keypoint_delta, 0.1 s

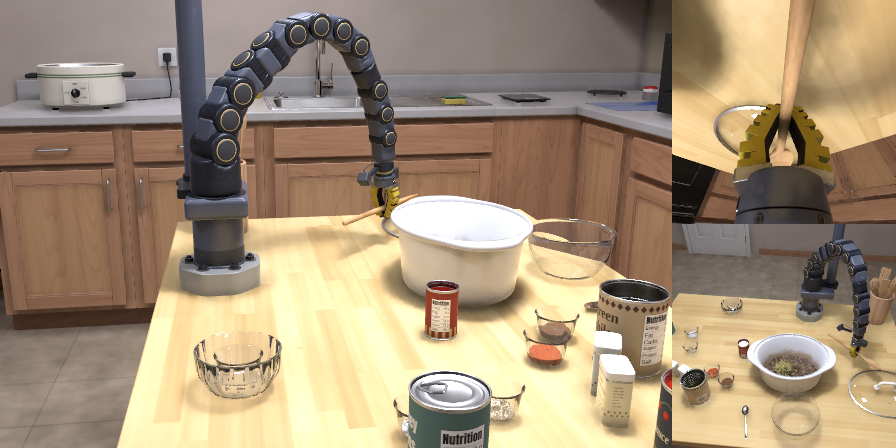R 114 424 1657, 5 100 7, -80 0 60, 0. Camera 1256, 0 27 96, 100 0 0

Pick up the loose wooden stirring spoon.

R503452498496500494496500494
